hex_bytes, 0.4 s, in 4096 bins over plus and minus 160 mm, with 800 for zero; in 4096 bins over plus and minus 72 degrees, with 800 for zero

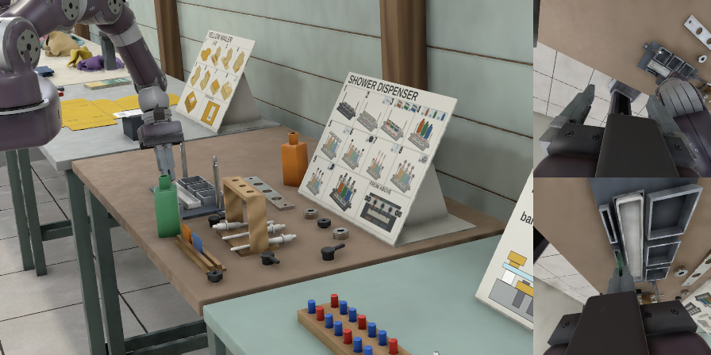R -267 550 1960, 13 92 -37, 92 2 39, 4. L -374 315 2132, 0 100 0, 65 0 -76, 94. Base. Camera 615, -2 28 96, 100 7 0

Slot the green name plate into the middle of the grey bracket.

8247C484380C8037FBFFF800800800800800800000800800800
